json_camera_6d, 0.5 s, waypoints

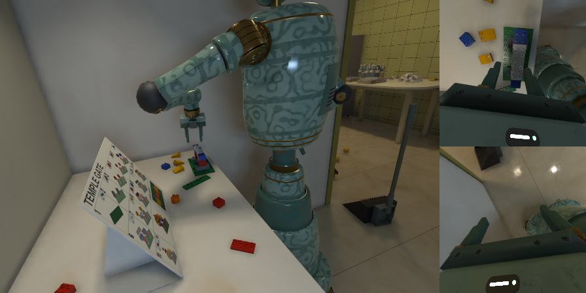R 454 9 1270, 52 77 37, 8 39 -92, 110. L -118 -35 1034, 2 86 51, 99 -10 12, 50. Base. Camera 1240, -8 -93 -37
{"right": {"position": [0.454, 0.009, 1.270], "rotation": [0.853, -0.503, -0.138, 0.080, 0.389, -0.918], "gripper": 0.110}, "left": {"position": [-0.118, -0.035, 1.034], "rotation": [-0.149, -0.505, 0.850, 0.989, -0.096, 0.116], "gripper": 0.050}, "base": [0.000, 0.000, 0.000]}

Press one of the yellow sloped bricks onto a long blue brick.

{"right": {"position": [0.454, 0.010, 1.270], "rotation": [0.853, -0.503, -0.138, 0.080, 0.389, -0.918], "gripper": 0.110}, "left": {"position": [-0.155, -0.020, 1.027], "rotation": [0.212, -0.480, 0.851, 0.976, 0.060, -0.209], "gripper": 0.050}, "base": [0.000, 0.000, 0.000]}
